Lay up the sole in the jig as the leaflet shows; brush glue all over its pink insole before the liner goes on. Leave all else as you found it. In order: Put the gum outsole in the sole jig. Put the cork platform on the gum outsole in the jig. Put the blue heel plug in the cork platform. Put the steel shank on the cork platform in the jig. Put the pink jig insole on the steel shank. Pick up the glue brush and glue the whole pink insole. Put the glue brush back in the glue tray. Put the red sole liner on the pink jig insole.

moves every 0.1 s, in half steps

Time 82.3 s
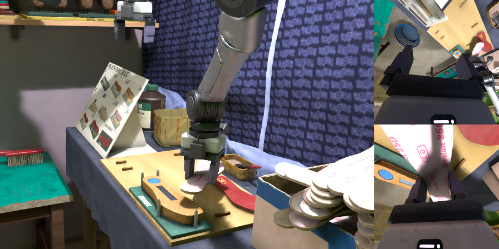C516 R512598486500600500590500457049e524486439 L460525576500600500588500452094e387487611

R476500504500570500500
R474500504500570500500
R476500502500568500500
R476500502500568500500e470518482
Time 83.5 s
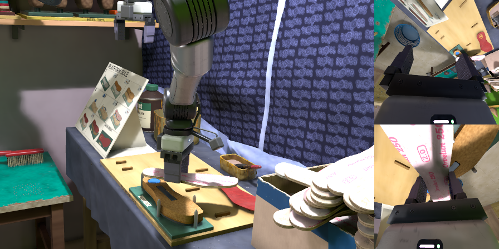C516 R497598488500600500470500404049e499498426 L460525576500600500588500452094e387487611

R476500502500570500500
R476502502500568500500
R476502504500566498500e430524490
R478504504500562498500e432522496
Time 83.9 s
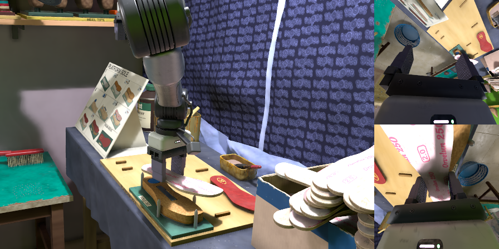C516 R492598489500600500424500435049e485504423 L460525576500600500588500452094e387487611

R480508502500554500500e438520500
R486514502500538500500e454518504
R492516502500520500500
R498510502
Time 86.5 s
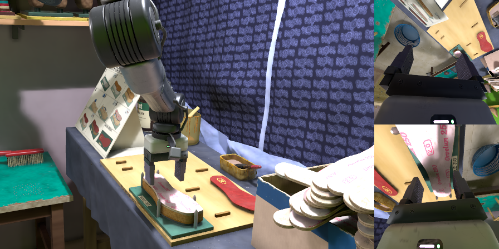C516 R490601490500600500409500459066e475508425 L460525576500600500588500452094e387487611

R564462542e552498518
R586484555e558512542
R596498561e558520556
R598500563e556520562
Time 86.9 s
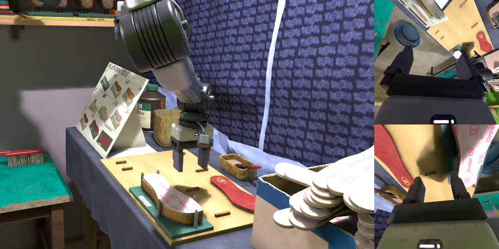C516 R508596502500600500409500459053e486510432 L460525576500600500588500452094e387487611

R598500561e554518564
R596498563e552516568
R596498563e548514572
R596500561e545510576
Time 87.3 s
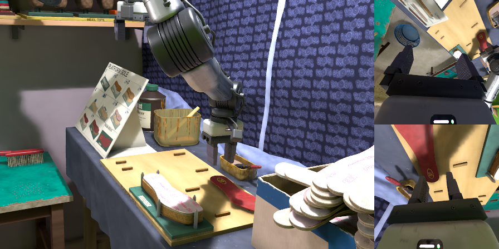C516 R528596515499600500409499459040e497513446 L460525576500600500588500452094e387487611

R596500561e545506580
R592500559
R582498553
R566498542
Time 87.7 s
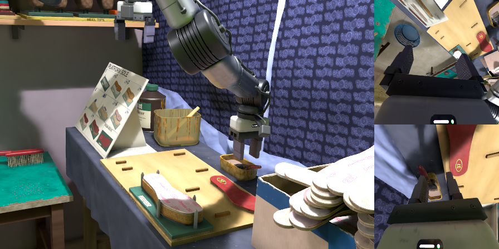C516 R547596526499600500409499459040e506514463 L460525576500600500588500452094e387487611

R546500530
R528500518
R512500508
hold
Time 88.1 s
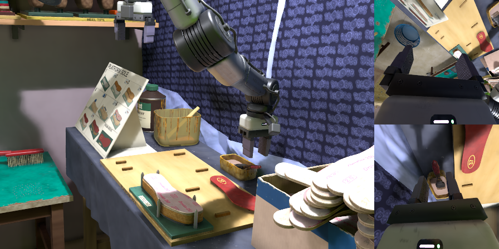C516 R552596530500600500409500459040e509514470 L460525576500600500588500452094e387487611

hold
hold
hold
R500514500
R500530500
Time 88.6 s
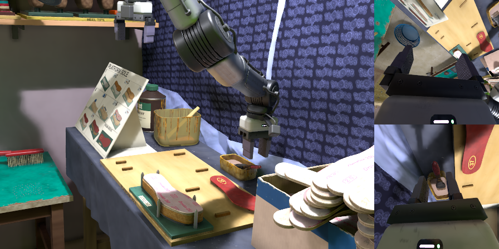C516 R552598530500600500409500459040e508514471 L460525576500600500588500452094e387487611

R498546502
R498550502
R498542500
R500526500500500498467
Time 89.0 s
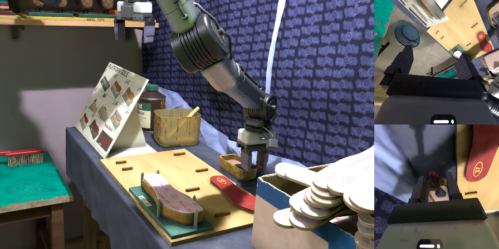C516 R552607530500600500409500459040e507516478 L460525576500600500588500452094e387487611

R502514500
hold
hold
R500500498
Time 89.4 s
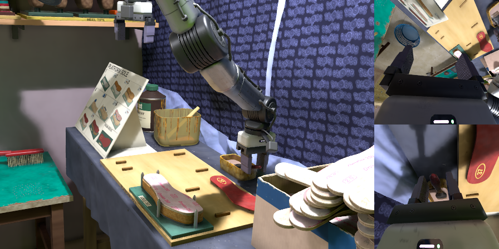C516 R552608530500600500409500459040e506516479 L460525576500600500588500452094e387487611

hold
hold
hold
hold
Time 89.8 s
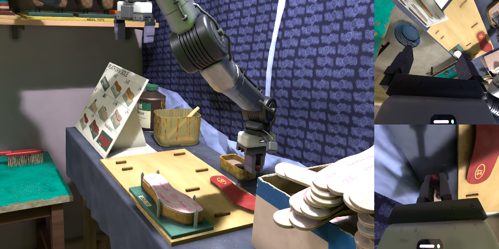C516 R552608530500600500409500459016e506516479 L460525576500600500588500452094e387487611

hold
hold
R500484500
R500466500
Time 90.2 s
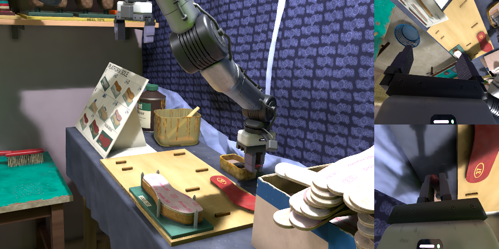C516 R552606530500600500409500459015e506516478 L460525576500600500588500452094e387487611

R500442498
R492424494498500500500e514484440
R472422480494500498500e511480424
R450432460490500496500
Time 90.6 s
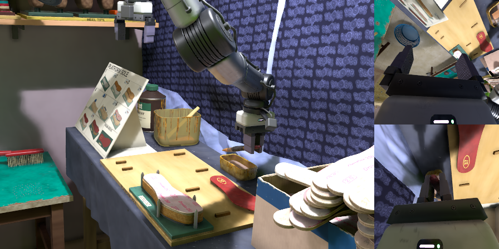C516 R548591527502600497409501459015e508513466 L460525576500600500588500452094e387487611

R426452443486498494500
R414468433482498492500
R408476431482498490500
R408478429482498490500
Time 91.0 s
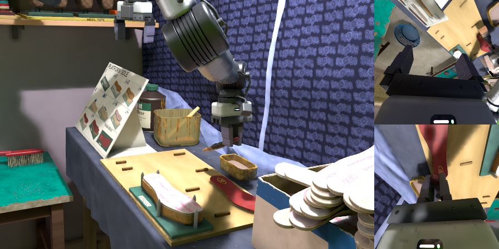C516 R531584514509599486410502457015e504511449 L460525576500600500588500452094e387487611

R410478429482496490500e472484436
R410478429480496490500e474482442
R410476431480496490500e472484448
R410476431482498490500e468486452
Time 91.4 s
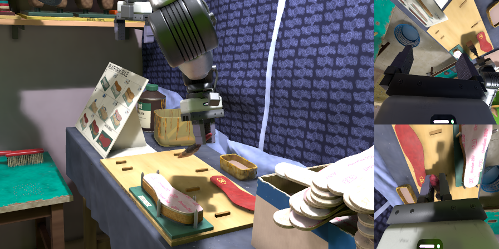C516 R512579500517595474411503454015e498507437 L460525576500600500588500452094e387487611

R410476433482498490500e448494452
R414476435482498490500e430502454
R422480443484498492500e418506459
R438484452488498494500e416506465
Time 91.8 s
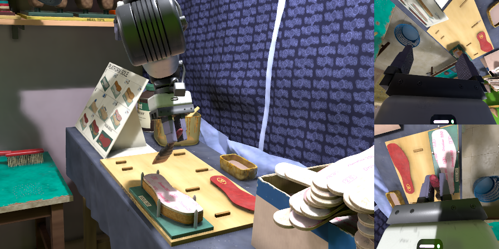C516 R496574487523590463412504453015e485507427 L460525576500600500588500452094e387487611

R458488466492498496500e432502476
R474492480494498496500e456502486
R488496492e480502496
hold
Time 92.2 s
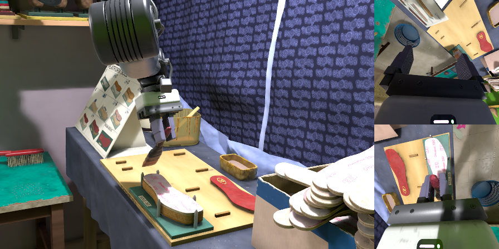C516 R491573483526588460413504452015e475507423 L460525576500600500588500452094e387487611

hold
hold
hold
hold
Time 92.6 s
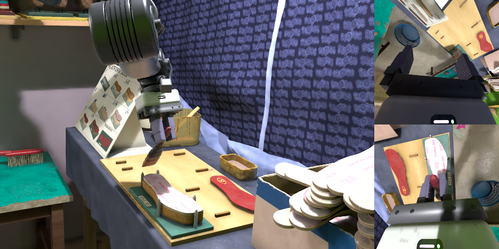C516 R491573483526588460413504452015e475507423 L460525576500600500588500452094e387487611

hold
hold
hold
hold
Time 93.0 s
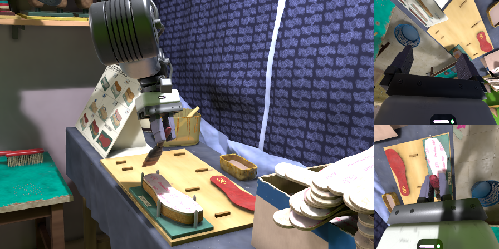C516 R491573483526588460413504452015e475507423 L460525576500600500588500452094e387487611

hold
hold
hold
hold
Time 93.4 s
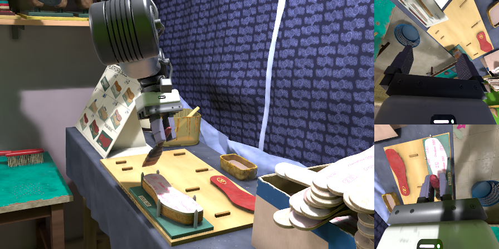C516 R491573483526588461413504452015e475507423 L460525576500600500588500452094e387487611

hold
hold
hold
hold
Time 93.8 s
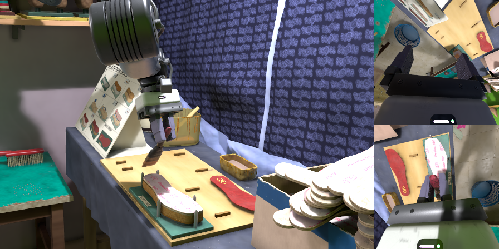C516 R491573483526588461413504452015e475507423 L460525576500600500588500452094e387487611

hold
hold
hold
hold
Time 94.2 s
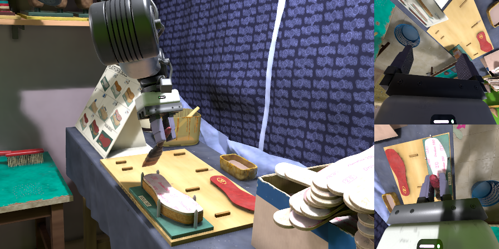C516 R491573483526588461413504452015e475507423 L460525576500600500588500452094e387487611

hold
hold
hold
R500508500
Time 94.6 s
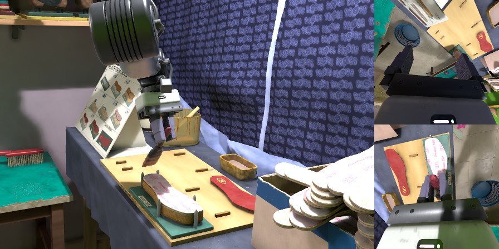C516 R491573483526588461413504452015e475507423 L460525576500600500588500452094e387487611

R500518500
R500528500
R500530500
R500524500
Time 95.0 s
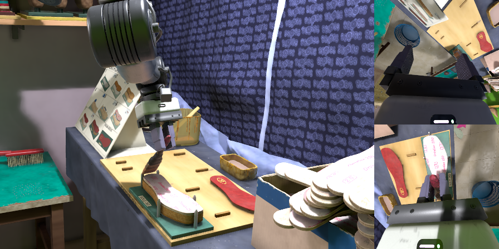C516 R491579483526588460413504452015e474509425 L460525576500600500588500452094e387487611

R500516498
R506506486498500498500
R510500472496500498500
R518496456496500498500e514474476
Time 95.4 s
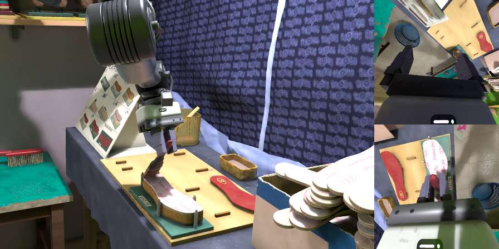C516 R492580479527587459413504452015e474508424 L460525576500600500588500452094e387487611

R522498448496500498500e518468470
R526500444
R526500446
R522498454
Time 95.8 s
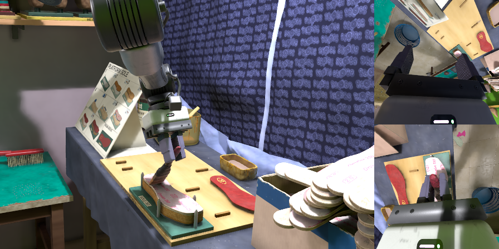C516 R497579468527587458413504452015e477501417 L460525576500600500588500452094e387487611

R514498466498500500500
R502500494
R492500522
R482500544e494528526
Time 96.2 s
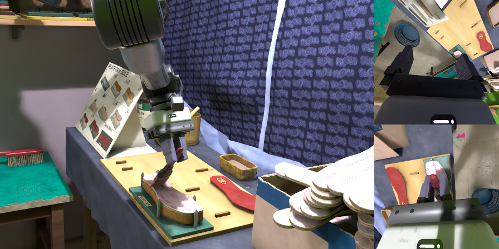C516 R497579468527586457413503451015e477500416 L460525576500600500588500452094e387487611

R476500552498500498500e492536534
R474500556e488540538
R474500556e486538540
R480500548e488532536
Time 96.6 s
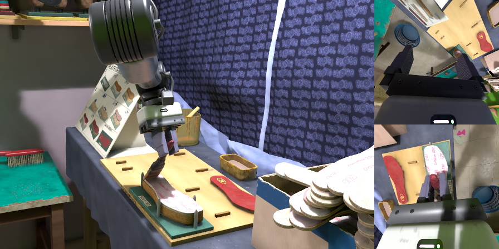C516 R492579479528586456413504451015e475507424 L460525576500600500588500452094e387487611

R486500538498500500500e492524530
R500500524496504504500e500518524
R510500514496506506500
R518500510496506508500
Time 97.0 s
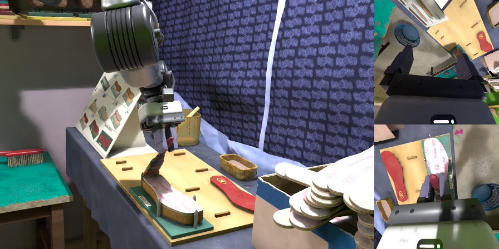C516 R493579484524585454411500454015e474511429 L460525576500600500588500452094e387486611

R518500506494506508500
R520500494
R520500476
R522500456498500500500
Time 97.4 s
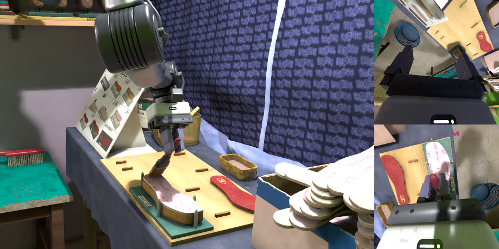C516 R497579482521585451410496456015e476511429 L460525576500600500588500452094e387487611

R526500448
R526500444498500498500e516468464
R524500444498500498500
R520500450
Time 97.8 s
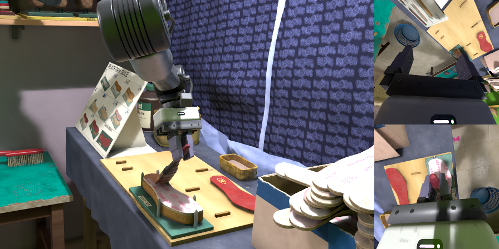C516 R501579472521584450410497456015e479505422 L460525576500600500588500452094e387487611

R514500464498500500500
R502500494
R492500520
R482500544498500498500
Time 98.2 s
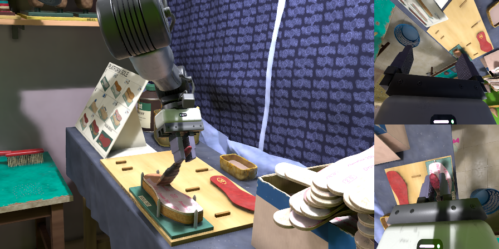C516 R502579470521584449410496456015e479504421 L460525576500600500588500452094e387487611

R476500552
R474500556e494534540
R476500554498500500500
R480500546
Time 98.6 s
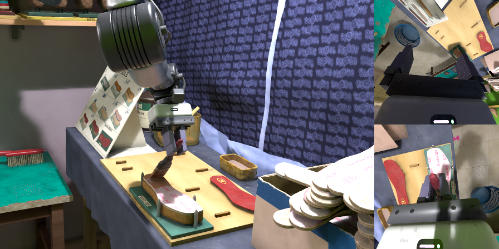C516 R497579481522583448410496456015e477511429 L460525576500600500588500452094e387487611

R480500536
R486494518
R496484506
R500472500
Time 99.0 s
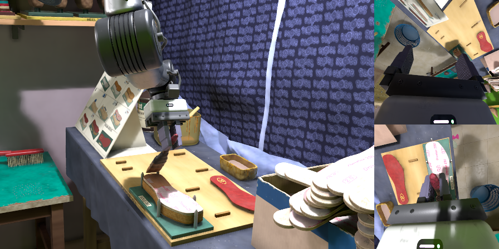C516 R495577485522583448410496456015e476513432 L460525576500600500588500452094e387487611

R500466498
R500472498
R502482500
R502490502
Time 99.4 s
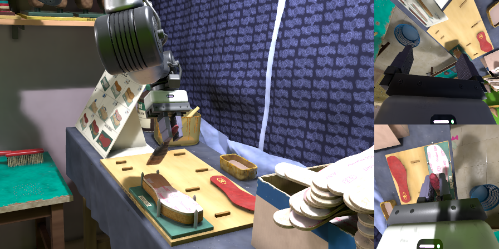C516 R495572485522583448410496456015e476512430 L460525576500600500588500452094e387487611

hold
R500500500
hold
R502500500e508498500
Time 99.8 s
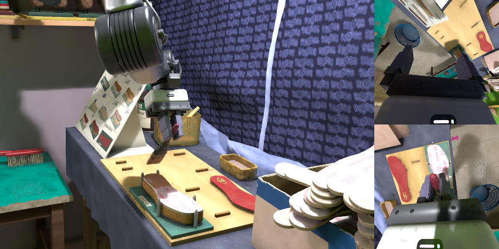C516 R495572485522583448410496456015e476512430 L460525576500600500588500452094e387487611

R512502508e514500506
R526504520502500500500
R550506538506500502500
R570510554508498504500
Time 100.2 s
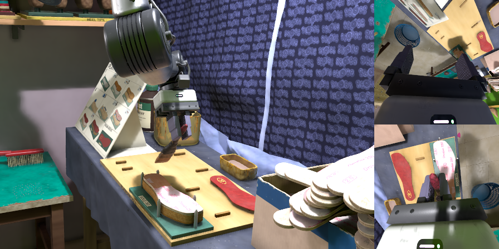C516 R500573489522583449410497456015e479513434 L460525576500600500588500452094e387487611

R586512565510498504500e548516552
R592512569512498502500e552514558
R594512569512498502500e550512560
R592512569510498504500e546510564
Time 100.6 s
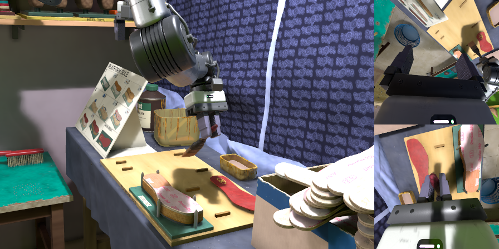C516 R521576504520588456411498454015e489516446 L460525576500600500588500452094e387487611

R592512571510500504500e546508568
R592512571512500502500e544506570
R592512569512498502500e544502570
R590512569512498504500e541498574
